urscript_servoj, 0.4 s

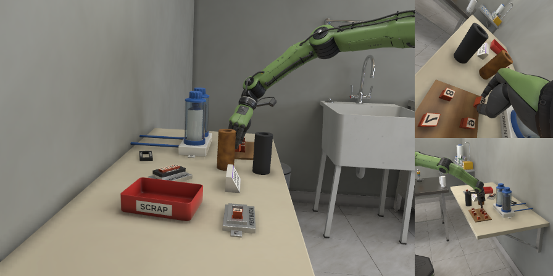R joints -52 84 50 44 65, 271 -697 47, 5 -15 -99, 95 30 1, 7, tips 15 31 124, 16 60 126, 6 44 69, -10 40 61. Torso joints 761. Base. Camera 1277 28 376, -73 -63 -24, -66 75 4
servoj([-0.9106, 1.4708, 0.8645, 0.7655, 1.1326])
rq_move(238)
set_thumb([0.015, 0.031, 0.124])
set_index([0.016, 0.060, 0.126])
set_middle([0.006, 0.044, 0.069])
set_ring([-0.010, 0.040, 0.061])
set_torso([0.761])
set_base([0.000, 0.000, 0.0000])

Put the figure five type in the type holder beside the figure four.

servoj([-0.7999, 1.5030, 0.8115, 0.7904, 1.2175])
rq_move(255)
set_thumb([0.017, 0.047, 0.119])
set_index([0.019, 0.045, 0.120])
set_middle([0.006, 0.044, 0.065])
set_ring([-0.010, 0.041, 0.057])
